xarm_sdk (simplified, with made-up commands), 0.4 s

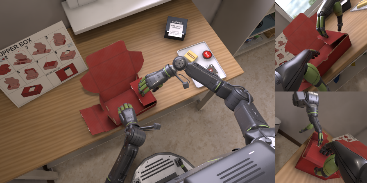R 497 -67 867, 0 33 -94, -1 94 33, 55, tips 15 12 124, 21 81 125, 4 81 125, -12 82 122, -28 84 109. L 422 67 829, 13 -1 -99, -98 14 -13, 96, tips 16 28 116, 22 -116 120, 4 -116 124, -13 -114 120, -30 -108 100. Base. Camera 148 166 1885, 34 -17 -92, -42 -91 1
right.set_servo_cartesian([497.3, -66.9, 867.4, 160.7, 0.4, -179.4])
right.set_gripper_position(484)
right.move_thumb(14.8, 11.8, 124.4)
right.move_index(21.0, 81.4, 125.3)
right.move_middle(4.4, 81.4, 125.0)
right.move_ring(-12.2, 82.5, 121.7)
right.move_little(-27.5, 84.4, 109.0)
left.set_servo_cartesian([421.8, 66.5, 829.1, -172.4, 0.7, -98.3])
left.set_gripper_position(850)
left.move_thumb(16.4, 27.6, 116.1)
left.move_index(22.2, -115.5, 119.5)
left.move_middle(3.9, -116.3, 124.2)
left.move_ring(-13.2, -113.6, 119.8)
left.move_little(-30.0, -108.1, 99.9)
base.move(0.0, 0.0, 0.0)

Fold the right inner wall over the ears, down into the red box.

right.set_servo_cartesian([497.1, -68.0, 864.2, 161.1, 0.2, -179.5])
right.set_gripper_position(473)
right.move_thumb(15.0, 12.5, 124.5)
right.move_index(21.0, 82.2, 125.7)
right.move_middle(4.8, 78.1, 124.3)
right.move_ring(-12.2, 82.9, 121.7)
left.set_servo_cartesian([430.4, 73.0, 861.4, -173.5, 0.6, -90.1])
left.set_gripper_position(849)
left.move_thumb(16.6, 28.1, 116.5)
left.move_index(22.2, -115.3, 119.6)
left.move_middle(3.5, -119.8, 122.7)
left.move_ring(-14.0, -118.5, 117.4)
left.move_little(-31.0, -110.5, 98.2)
base.move(0.0, -0.1, 0.0)
